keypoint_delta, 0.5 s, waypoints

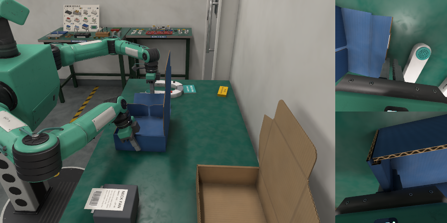R -133 665 789, 35 94 -2, 8 0 100, 9. L -93 626 1204, -1 99 -11, 8 11 99, 9. Base. Camera 687, -1 53 85, 100 1 0

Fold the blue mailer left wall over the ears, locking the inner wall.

R500507499505498506504497497 L501499506496503442491440376 B500500500
